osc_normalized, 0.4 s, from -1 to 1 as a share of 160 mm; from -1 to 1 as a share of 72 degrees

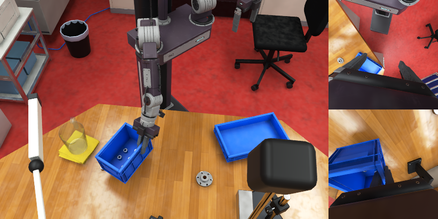R 465 -543 164, 19 -43 -88, 95 29 7, 12. L 384 130 495, 0 0 -100, 0 100 0, 110. Camera 1073 -893 1373, -48 38 -79, 62 78 0

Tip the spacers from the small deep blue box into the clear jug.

[-0.162, -0.081, 0.307, 0.115, -0.041, -0.199, 0.98, 0.002, -0.002, -0.001, 0.000, 0.000, 0.000, -1.00]
